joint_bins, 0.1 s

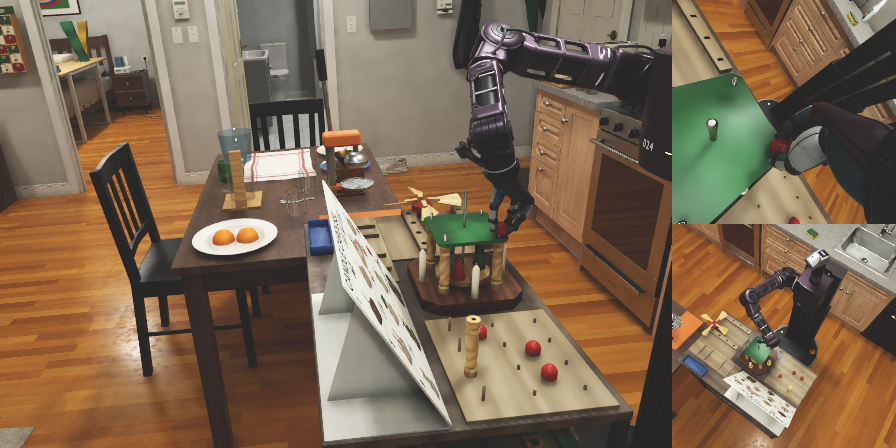R joints 107 14 -122 99 123 -74 -130, 409 -24 164, 25 9 -96, -91 -32 -27, 18, tips 14 24 105, 20 55 105, 5 55 105, -8 36 47, -18 35 42. Torso joints 757. Base. Camera 800 914 617, -6 -91 -40, -99 9 -5

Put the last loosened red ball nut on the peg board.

128 127 129 131 121 124 112 11 128 128 128 128 128 128 128 128 128 128 128 128 128 128 128 128 128 128 128
